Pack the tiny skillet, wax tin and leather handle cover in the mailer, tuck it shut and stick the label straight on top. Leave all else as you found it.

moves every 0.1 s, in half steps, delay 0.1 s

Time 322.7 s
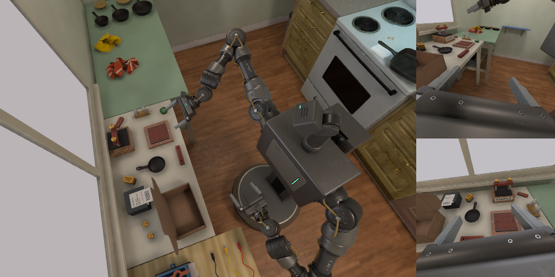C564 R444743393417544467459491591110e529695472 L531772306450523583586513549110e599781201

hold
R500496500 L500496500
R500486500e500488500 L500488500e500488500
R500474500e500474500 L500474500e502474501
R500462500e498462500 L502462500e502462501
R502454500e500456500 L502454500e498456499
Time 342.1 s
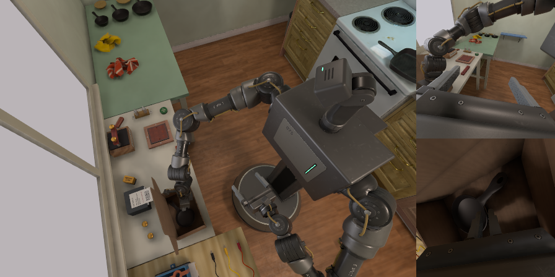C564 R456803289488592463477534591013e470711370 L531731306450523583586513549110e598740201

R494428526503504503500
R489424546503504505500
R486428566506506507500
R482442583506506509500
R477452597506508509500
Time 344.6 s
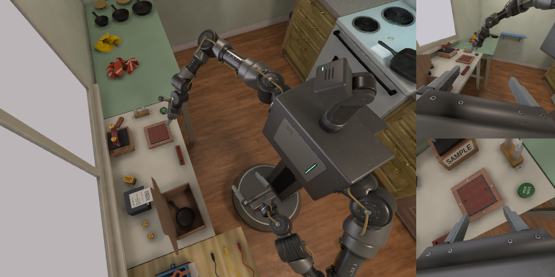C564 R428781418451587493496506600076e499685459 L531731306450523583586513549110e598740201

R467526607507508511500
R469532605507508511500
R471538590504506509500
R472540569504504507500
R479538538
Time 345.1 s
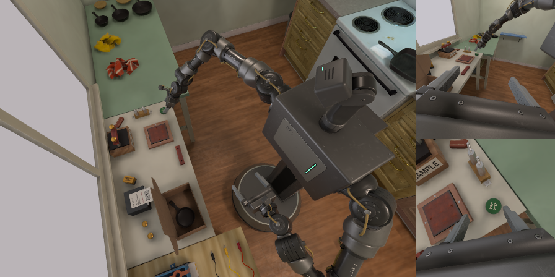C564 R420791447443582500502501600076e501688461 L531731307450523583586513549110e598740201

R485534514502502501500e476514477
R492522502
R496508499
hold
R500500500
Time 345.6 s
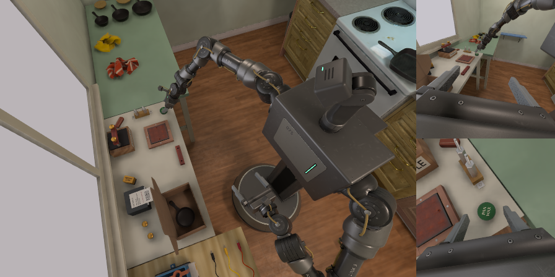C564 R418796449443582502503500600076e497690457 L531731306450523583586513549110e599740201

hold
hold
R493516498
R489532497
R487542497
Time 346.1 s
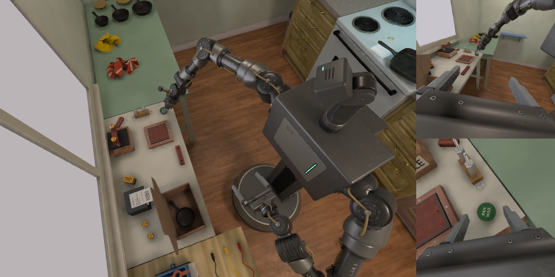C564 R417798448443582502503500600076e496691457 L531731306450523583586513549110e599740201

R485542500
R490538501
R492530500
R496516501
hold
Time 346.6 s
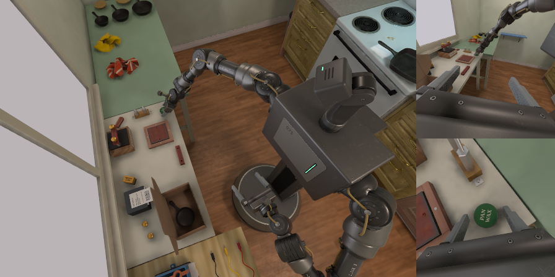C564 R414808448443582502502500600076e491700449 L531731306450523583586513549110e599740201

hold
R500500500500500500470
hold
hold
hold
hold
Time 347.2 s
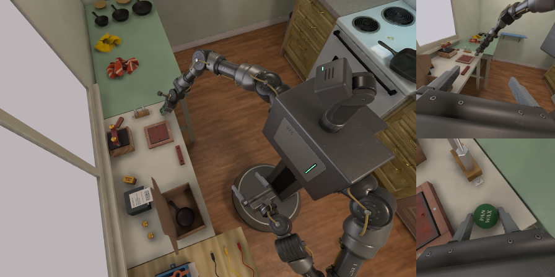C564 R414808448443582502503500600051e491700449 L531731306450523583586513549110e599740201

hold
R500496500
R500484500500500500494
R500468500
R502456500
R502454500
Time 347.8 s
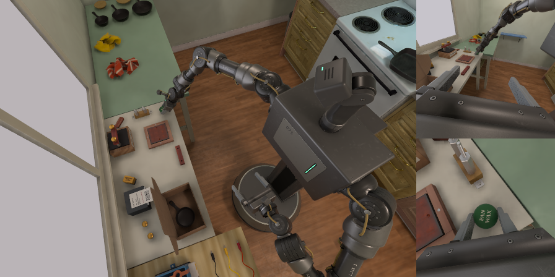C564 R414804448443582502503500600050e492698451 L531731307450523583586513549110e599740201

R500460500
R500470498
R500484500
R500492500
hold
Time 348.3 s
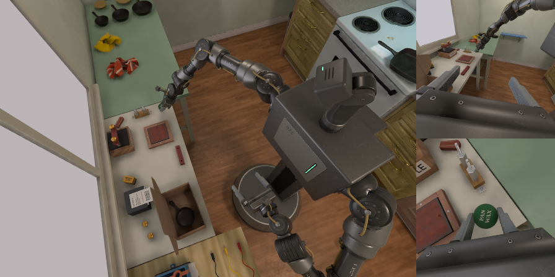C564 R414796448443582502503500600050e495692455 L531731306450523583586513549110e599740201

hold
hold
R508490473500492500500
R515480445500484500500
R522472416500476500500
R526472400500470500500
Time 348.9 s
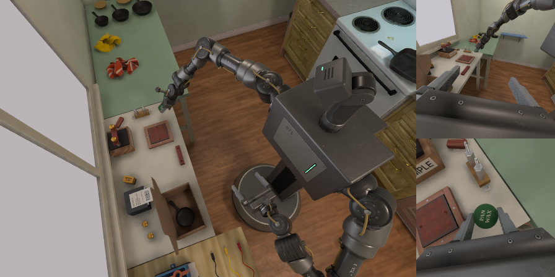C564 R415794443443582499497500600050e496691457 L531731307450523583586513549110e599740201

R530472391498468500500
R529474387498466500500
R529478387500466500500e487492491
R531478385500468500500
R531480385500468500500
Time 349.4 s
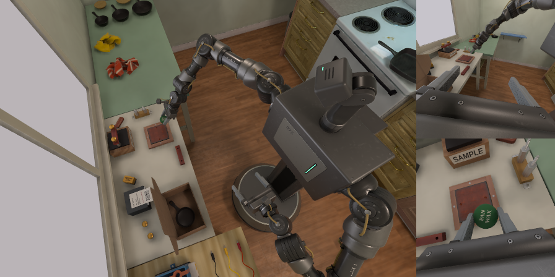C564 R423787412446582481466500594050e495687456 L531731307450523583586513549110e599740201

R531482385500468500500
R531482385500468498500
R531482387500468498500
R531482385498468500500e463500460
R533484386500468500500
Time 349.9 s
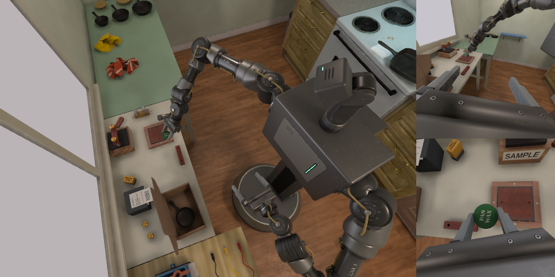C564 R430782385453582468443500582050e490688451 L531731307450523583586513549110e599740201

R531484387500468500500
R531486387500468500500
R533488384498468500500
R533488386500466500500
R533490386500466500500e458502424
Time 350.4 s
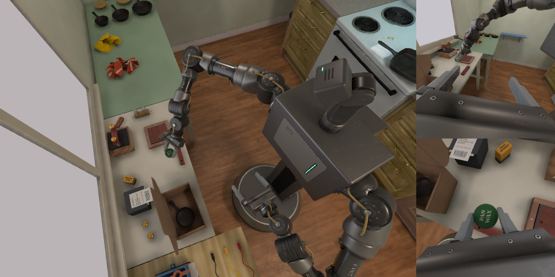C564 R438779355464582455422500562050e479689438 L531731306450523583586513549110e598740201

R533492386500468498500e459498420
R533494386500468498500e462500415
R533498388500466500500e467506411
R533500386500464500500e471504408
R534506390500466500500e475506403
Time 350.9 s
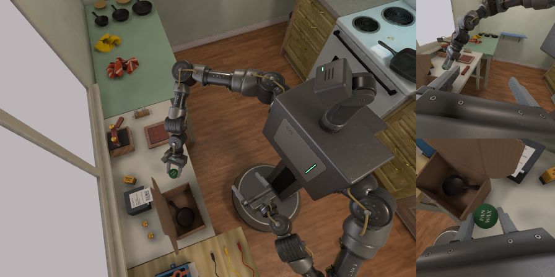C564 R446777324480582447406500535050e468690416 L531731306450523583586513549110e598740201

R532512391498466500500
R532520391498464500500
R533532393500462500500
R530544399500464500500
R527560413500466500500
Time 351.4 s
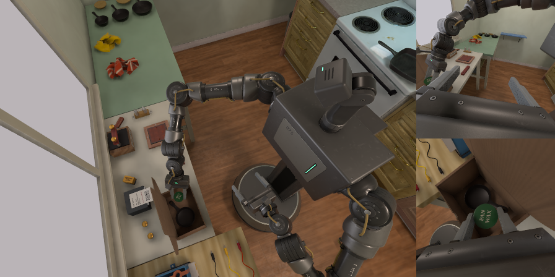C564 R454782295499582443400500503050e464694389 L531731306450523583586513549110e598740201

R524572424500468502500
R517576444499476502500
R510572466498484500500
R505560486
R501542496500498500512
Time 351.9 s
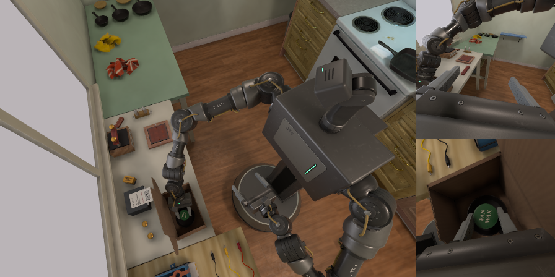C564 R459800277513582444403500478050e469707365 L531731306450523583586513549110e598740201

R500520500
R500506502
hold
hold
R498500500
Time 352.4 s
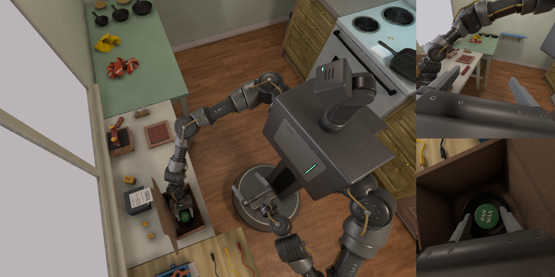C564 R460806277514582444403500477062e471711362 L531731306450523583586513549110e598740201

hold
hold
hold
R500482502
R501462504
R495444514500504502500
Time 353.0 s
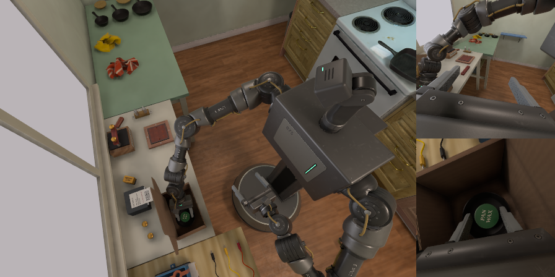C564 R460805277514582444403500477062e471710363 L531731306450523583586513549110e598740201

R493436529502506500500
R487434553504512499500
R482436575504516499500
R479440588504518499500e482446591
R476444593504520499496e488448592
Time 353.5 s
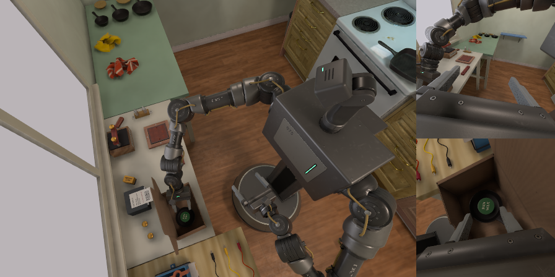C564 R456787290508583445401500487062e464695383 L531731306450523583586513549110e599740201

R478450592506520499500
R479454596506520499500
R479456594506522499500
R480462592506520499500
R486470576504516499500
